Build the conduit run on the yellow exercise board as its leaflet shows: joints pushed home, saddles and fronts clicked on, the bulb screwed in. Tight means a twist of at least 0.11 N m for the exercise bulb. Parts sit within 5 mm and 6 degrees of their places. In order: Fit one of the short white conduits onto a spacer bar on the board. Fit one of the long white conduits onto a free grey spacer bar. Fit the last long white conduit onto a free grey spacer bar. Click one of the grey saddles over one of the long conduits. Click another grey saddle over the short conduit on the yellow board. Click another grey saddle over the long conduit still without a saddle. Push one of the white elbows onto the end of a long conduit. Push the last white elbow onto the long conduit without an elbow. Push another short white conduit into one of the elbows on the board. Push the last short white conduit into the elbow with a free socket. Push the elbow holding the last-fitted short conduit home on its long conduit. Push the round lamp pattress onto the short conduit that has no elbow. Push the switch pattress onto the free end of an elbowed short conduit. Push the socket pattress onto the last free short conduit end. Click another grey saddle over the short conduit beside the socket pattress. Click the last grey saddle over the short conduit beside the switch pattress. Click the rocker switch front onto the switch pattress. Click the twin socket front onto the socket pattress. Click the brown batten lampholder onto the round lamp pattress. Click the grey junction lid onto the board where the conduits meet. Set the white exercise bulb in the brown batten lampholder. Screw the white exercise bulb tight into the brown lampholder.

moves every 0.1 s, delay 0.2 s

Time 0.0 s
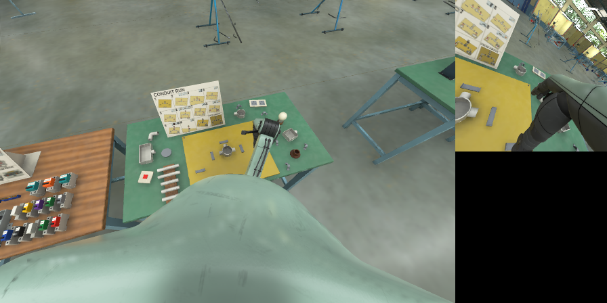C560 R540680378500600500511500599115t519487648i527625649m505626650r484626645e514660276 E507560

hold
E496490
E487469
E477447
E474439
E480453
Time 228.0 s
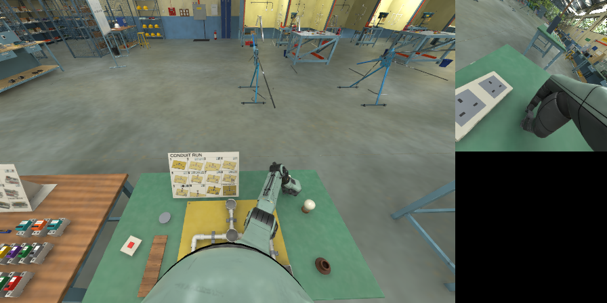C545 R598720380500600500600500492009t519535649i521574651m508553582r486549573e530646302 E500545

R500472500500489500500
R499466500500482500500m500501497r500501497
R492468498500478500500
R484473495500475500500
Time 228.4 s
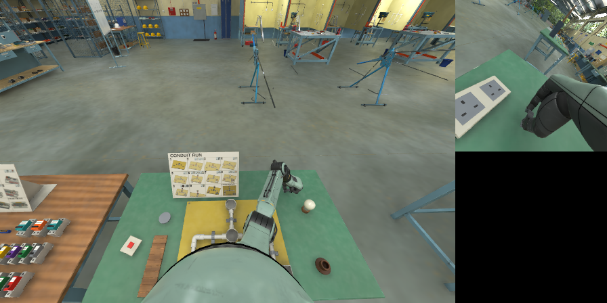C545 R598711380500600500600500505009t519535649i521574651m508553578r486550570e528651296 E500545

R475480492500473500500m500501499r500501499
R467487490500472500500
R461493489500471501500
R458496488500471501500
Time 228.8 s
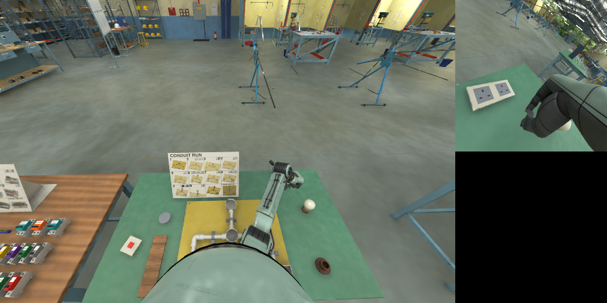C545 R589700378501600500591499542010t519535649i521574651m508554576r486551568e523659284 E500545

R456498488500472501500
R454500487500472501500
R453502487500472501500
R452503487500471501500
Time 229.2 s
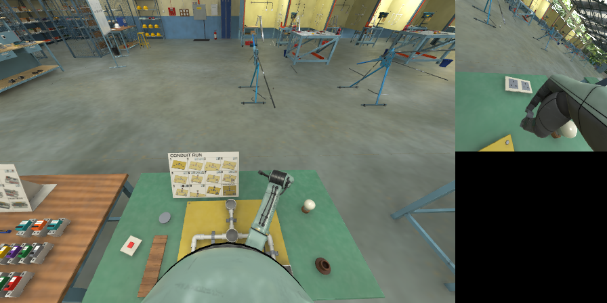C545 R571698372501600500565499576010t519535649i521574651m508555576r486552568e515665271 E500545

R451503487499471501500
R451503486499472502500
R451502486500472502500
R452502487500472502500
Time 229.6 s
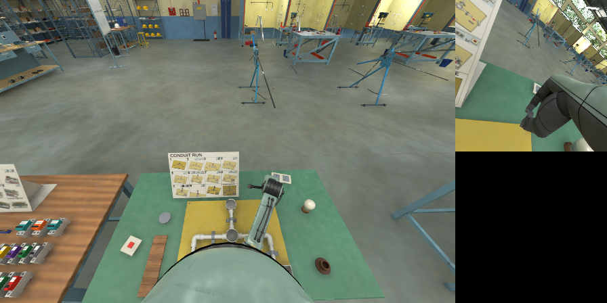C545 R550698366501600500527500596010t519535649i521574651m508555576r486552568e510668261 E500545

R452503487499471501500
R451503486499471501500
R451502486500472502500
R452503486499472502500
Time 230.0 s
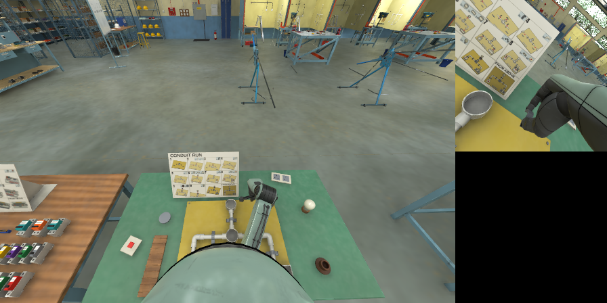C545 R529699360501600500484500599010t519535649i521574651m508555576r486552568e506669255 E500545

R452503487499471501500
R451503487499471501500
R451503487499472502500
R452502486499472502500
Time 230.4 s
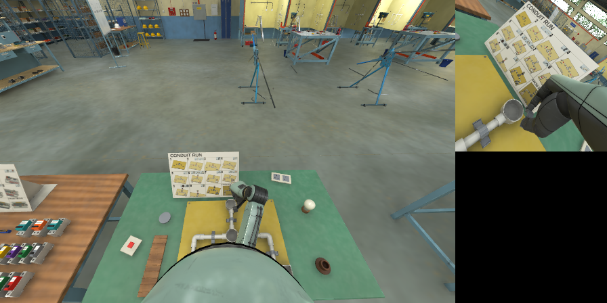C545 R508700354501600500444500583010t519535649i521574651m508555576r486552568e504669253 E500545

R452502486499472501500
R451502486499472501500
R451502487499471502500
R452503487499471501500
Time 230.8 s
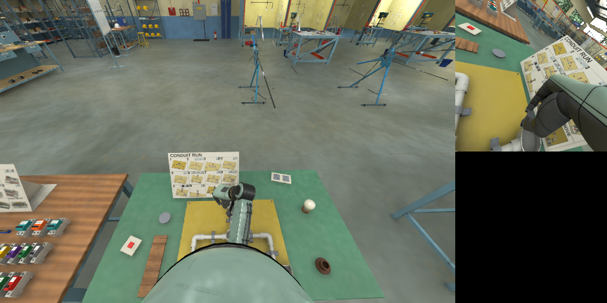C545 R487701347501600500415501552010t519535649i521574651m508555576r486552568e503669255 E500545

R455503487499474501500
R458502488499476501500
R468501491499481501500
R479501494499488501500t502511497
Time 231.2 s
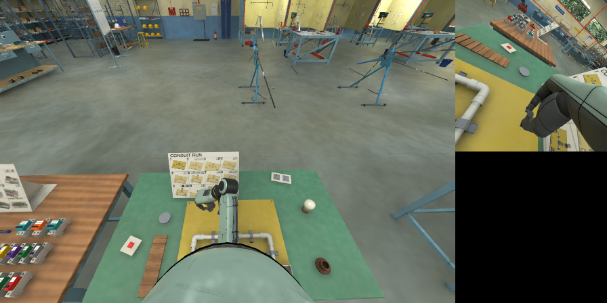C545 R467702341501600500401501514010t519535649i521574651m508555576r486552568e500668261 E500545

R488501497499494501500
hold
hold
R500499500500500501500
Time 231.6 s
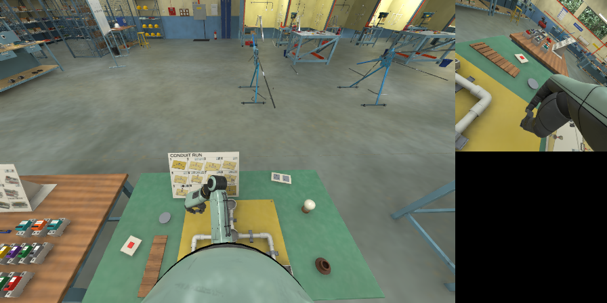C545 R458702339501600500400501497010t520535649i521574651m508555576r486552568e499668263 E500545

B496500500
B486500500
B473500500
B462500500
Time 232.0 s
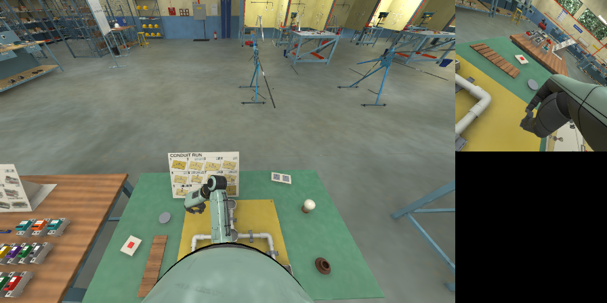C545 R458702338500600499400500497010t520535649i521574651m508555576r486552568e499668261 E500545

B453500500
B448500500
B447500500
B449500499
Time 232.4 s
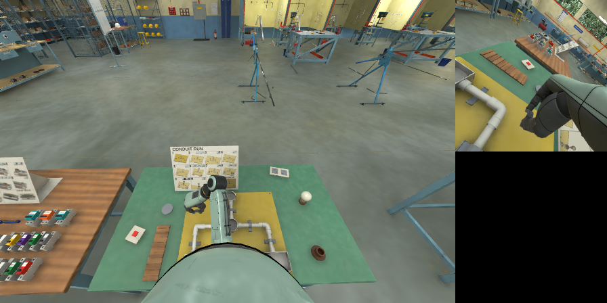C545 R458702339500600499400500497010t520535649i521574651m508555576r486552568e499668261 E500545

B453500499
B462500500
B473500500
B485500500
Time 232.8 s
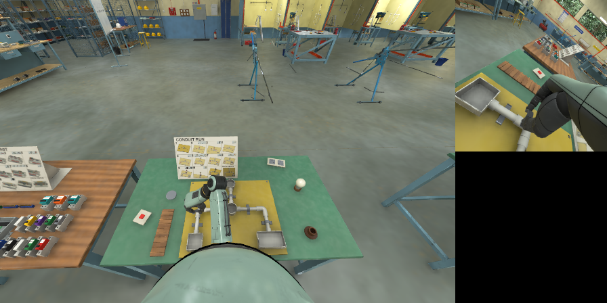C545 R458702339500600500400500497010t520535649i521574651m508555576r486552568e499668262 E500545

hold
hold
hold
R500500499
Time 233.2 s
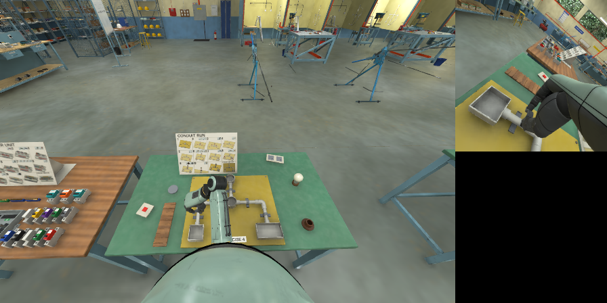C545 R458702339500600500400500497010t520535649i521574651m508555576r486552568e499668263 E500545

hold
hold
hold
hold
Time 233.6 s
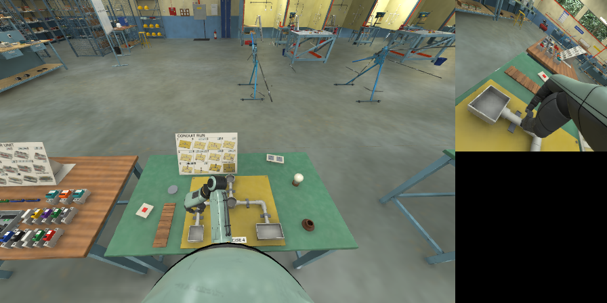C545 R458702339500600500400500497010t520535649i521574651m508555576r486552568e499668264 E500545

R500504498
R500507496
R500508497
R500508499
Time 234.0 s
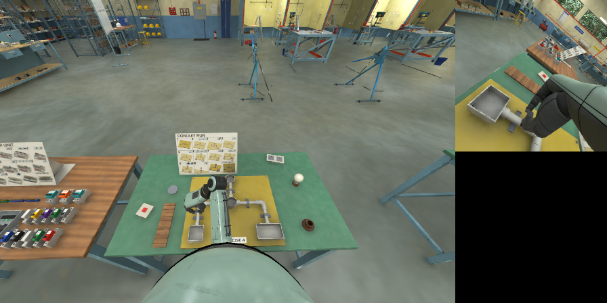C545 R458703338500600500400500497010t520535649i521574651m508555576r486552568e499668262 E500545

R500505500
R500502500
hold
hold
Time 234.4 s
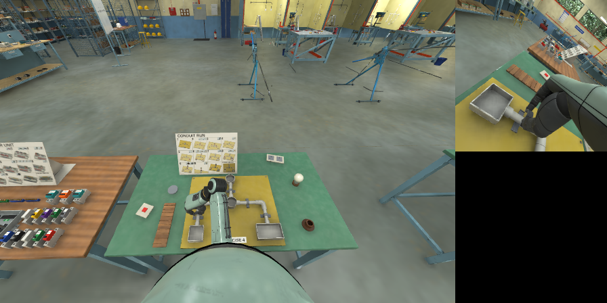C545 R458706338500600499400500497010t520535649i521574651m508555576r486552568e499668261 E500545

R499507500500502500500
R498515499500504501500
R498518499500503501500
R499517499500502501500
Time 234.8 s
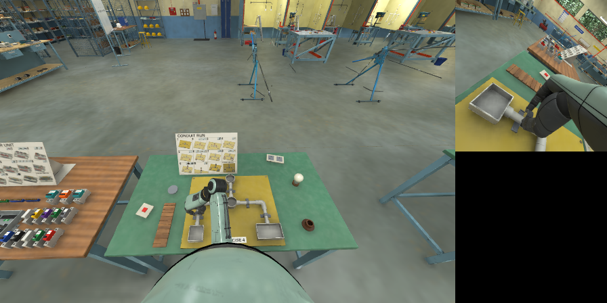C545 R458708338500600499400500499010t520535649i521574651m508555576r486552568e499668260 E500545

R499515499
R500512499
R500509500
R500508500
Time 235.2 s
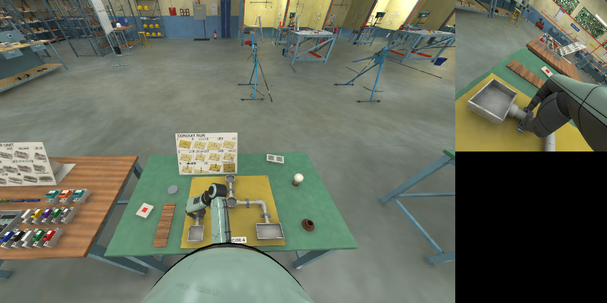C545 R457715338499600499400499502010t520535649i521574651m508555576r486552568e499669258 E500545

R500506500
hold
hold
R500503500t501506499i501494499
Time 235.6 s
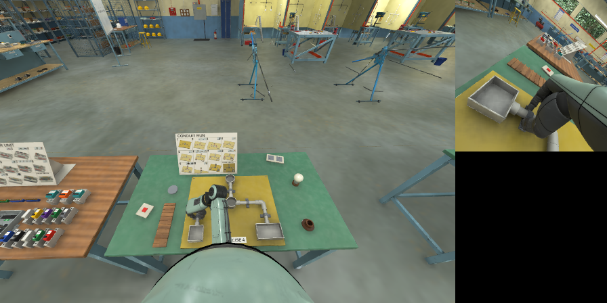C545 R457717338498600500400498502010t520534648i521573650m508555576r486552568e499669258 E500545

R500501500t500501500i500501500
R500500500t500499500
hold
R500500500t500499500i500501500
R500498500t500499500
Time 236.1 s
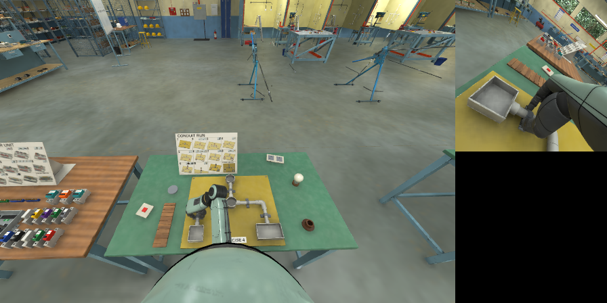C545 R457716338499600499400499502013t520533649i521575650m508555576r486552568e499669258 E500545

R500492500t500495500i499505500m500500501r500500501
R500487500t500492500i498510500m500501504r500498505
R500486500t500494500m500498508r500497508
R500487500t500498500m499498510r500497508
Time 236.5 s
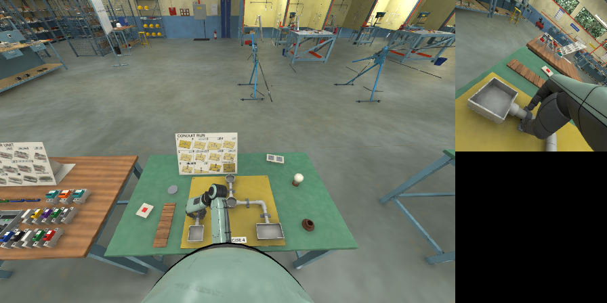C545 R457713338499600500400499502020t519528649i520580651m508555577r486551569e499669258 E500545

R500492500t500502500i500501499m499499505r500499506
Rm500500503r500500504
Rm500500503
Rm500499504
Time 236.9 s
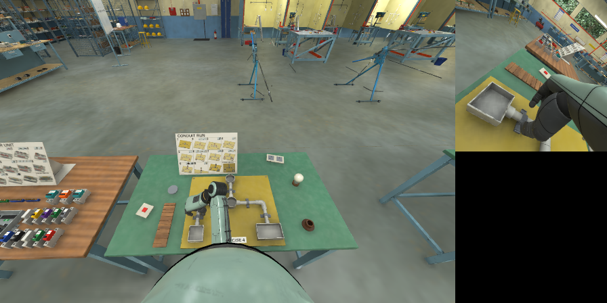C545 R457710338499600500400499502023t520527649i520585650m508553585r486548578e499669259 E500545

Rm500500502r500500501
Rt500496501i500506502m500501505
Rt500484502i502515502m499503522
Rt500470501i505527502m498525550
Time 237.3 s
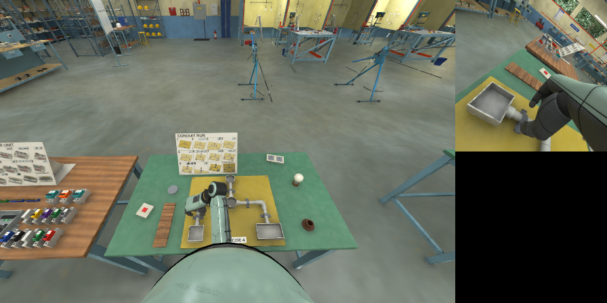C545 R457710338499600499400499502023t519527649i520586650m508552589r486549580e499669259 E500545

Rt501469499i509531499m497559555
Rt500474497i507521498m501569537
Ri506513497m502544511
Rm503522500
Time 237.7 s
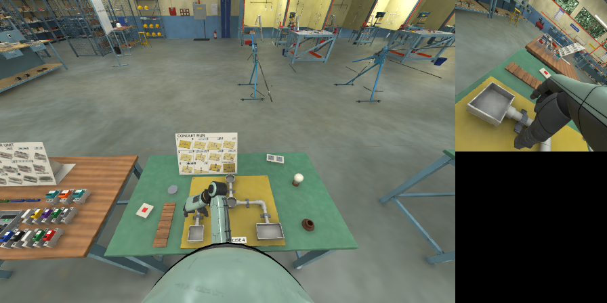C545 R457710338499600499400499502099t520494649i528620651m506604650r486549580e499669259 E500545

hold
hold
R495493501500501500500t500506501i500498501m500497500
R487486502500503500500t500510501i500494501m500492500
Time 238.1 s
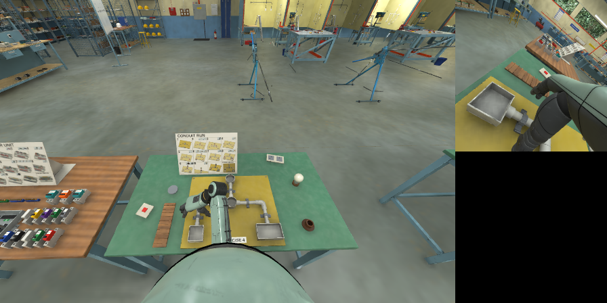C545 R457710338498600499400499502115t519487647i530625649m508625650r486549580e499669259 E500545

R473486504500504499500t500512501i500491501m500489500
R459489506500504499500t500505500i500490500m500489500
R450493507500504500500t500505500i500491500m500495500
R447497508500505501500t500504500i500497500m500495500
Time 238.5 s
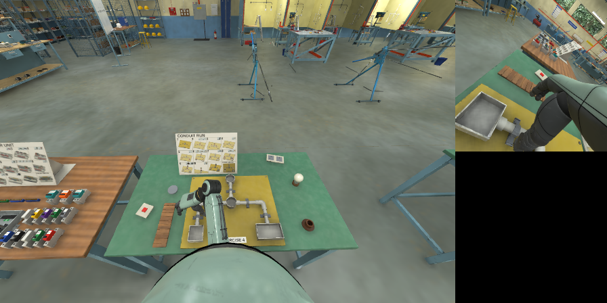C545 R446704339500600499400500507097t520499649i530615650m508614650r486549580e497668262 E500545

R447499508501505501500t500501500i500501500m500500499
R447500508501505501500t500504501i501500500m500497500r500500499
R447499508501505501500t500501500i500501500m500499500r501500500
R447499508501505501500i500497500r500500501
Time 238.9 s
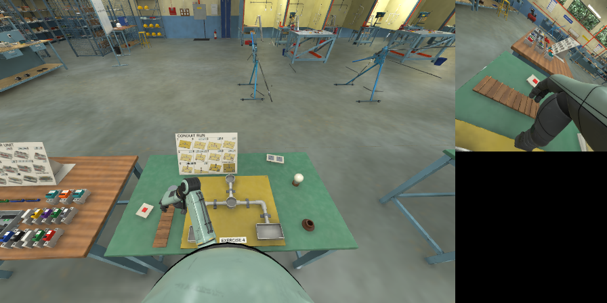C545 R423704342500600499401500514091t520501649i530612650m508611649r486549580e489666268 E500545

R446500508501505501500t500502500i499500500m500498500r500500499
R446501508501505501500t500507500i500497500m500496500r500500497
R447502508501505501500t500499500i500501500m500501500r500499500
R448504508501505501500i501499500m500502500r500500501
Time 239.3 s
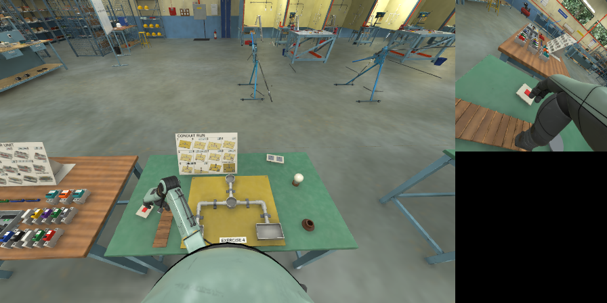C545 R399704346500600499402501522085t520505649i530611650m508608650r487549578e479662275 E500545

R453511507501505501500
R461518506501505500500
R477521504
R493518501501502501500
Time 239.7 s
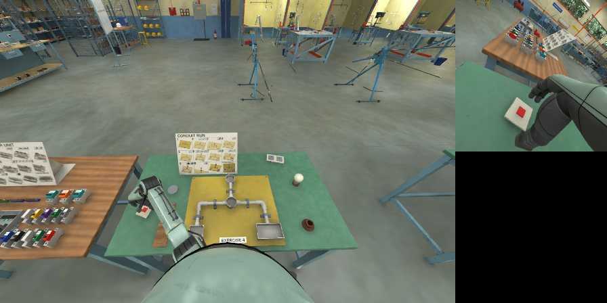C545 R379709349501600499404501529088t520503649i531610650m508610650r487548579e466656282 E500545

R501511500
hold
hold
R500501500
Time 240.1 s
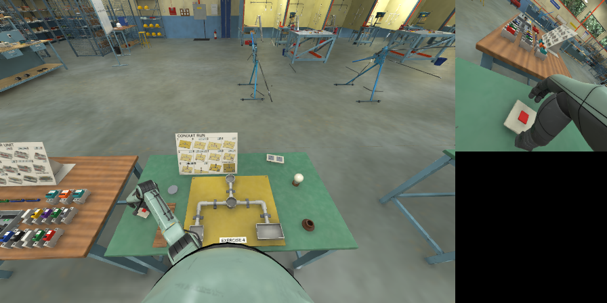C545 R376714349501600500405501531088t520502649i531610650m508610650r487548579e465655282 E500545

R500503500
R499509499500500501500
R499516498
R500518498
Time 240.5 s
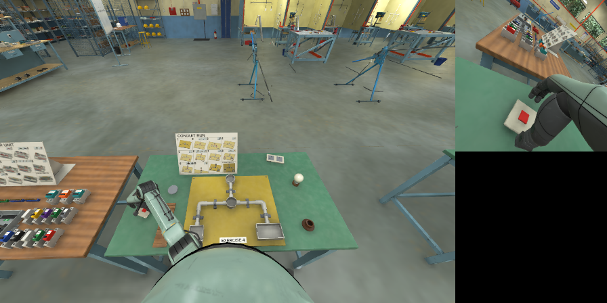C545 R376715349500600500405500531088t520502649i531610650m508610650r487548579e466655281 E500545

R500515500
R500508500
R500502500
hold
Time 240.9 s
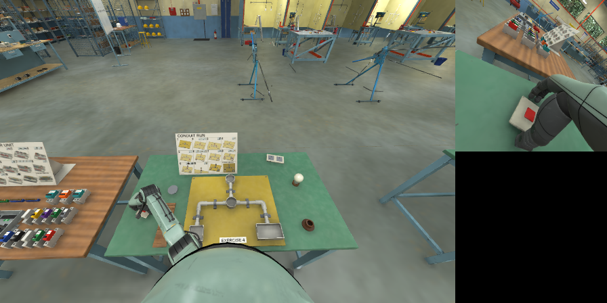C545 R376722348500600500405500531088t520502649i531610650m508610650r487548579e465655281 E500545

R500500500
Rt500501500m500498500
Rt500504500i500497500m500495500
hold
Rt500504500m500495500
